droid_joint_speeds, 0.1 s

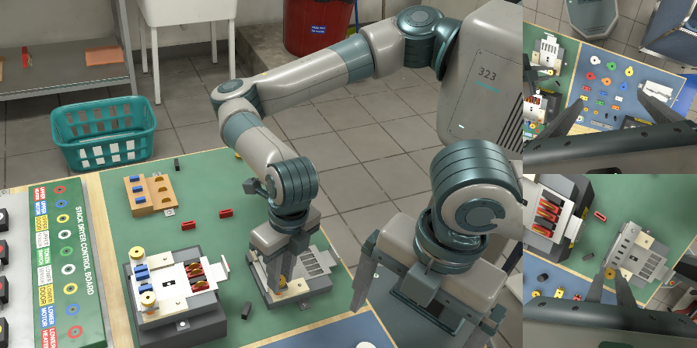R joints 69 34 -68 104 -105 104 162, 597 -168 76, 0 0 -100, -99 13 0, 23. L joints 105 20 -89 76 102 -99 57, 683 93 294, 0 0 -100, 0 100 0, 128. Torso joints 737. Base. Camera 1069 153 845, -58 -48 -66, -67 74 5

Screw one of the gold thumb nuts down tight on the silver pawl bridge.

[0.00, 0.00, 0.00, 0.00, 0.00, 0.00, 0.00, 1.00, 0.00, 0.00, 0.00, 0.00, 0.00, 0.00, 0.00, 0.00, 0.000, 0.000, 0.000, 0.00]
